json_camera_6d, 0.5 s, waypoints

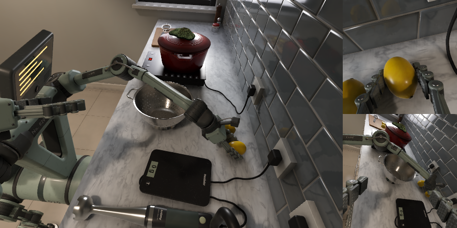R -239 -25 434, 50 -19 84, 86 8 -50, 116. L 242 130 709, 68 57 46, -10 69 -72, 55. Camera 599, 3 -73 -69
{"right": {"position": [-0.239, -0.025, 0.434], "rotation": [-0.030, -0.978, -0.208, 0.863, 0.079, -0.499], "gripper": 0.116}, "left": {"position": [0.242, 0.130, 0.709], "rotation": [0.728, -0.447, -0.521, -0.096, 0.686, -0.722], "gripper": 0.055}}

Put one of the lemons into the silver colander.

{"right": {"position": [-0.239, -0.025, 0.434], "rotation": [-0.030, -0.978, -0.208, 0.863, 0.079, -0.499], "gripper": 0.116}, "left": {"position": [0.224, 0.086, 0.681], "rotation": [0.727, -0.448, -0.521, -0.096, 0.685, -0.722], "gripper": 0.050}}
